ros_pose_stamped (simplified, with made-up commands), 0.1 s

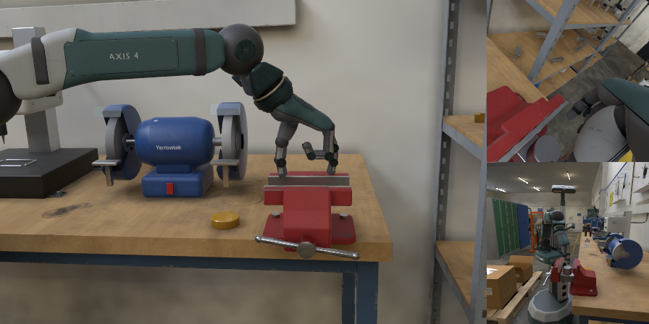R 288 701 1027, -13 8 -99, 52 85 0, 46, tips 15 5 124, 15 88 126, 6 44 74. Camera 887 134 1245, -79 57 -24, 59 80 -4
pose: {position: {x: 0.2877, y: 0.7014, z: 1.0268}, orientation: {x: -0.271, y: -0.959, z: -0.019, w: 0.076}}
gripper: {position: 0.0458}
thumb: {thumb_x: 0.0152, thumb_y: 0.0050, thumb_z: 0.1244}
index: {index_x: 0.0147, index_y: 0.0881, index_z: 0.1255}
middle: {middle_x: 0.0060, middle_y: 0.0436, middle_z: 0.0740}

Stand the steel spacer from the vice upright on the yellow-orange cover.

pose: {position: {x: 0.2870, y: 0.7010, z: 1.0026}, orientation: {x: -0.270, y: -0.960, z: -0.019, w: 0.076}}
gripper: {position: 0.0392}
thumb: {thumb_x: 0.0152, thumb_y: 0.0098, thumb_z: 0.1243}
index: {index_x: 0.0147, index_y: 0.0844, index_z: 0.1255}
middle: {middle_x: 0.0060, middle_y: 0.0438, middle_z: 0.0738}
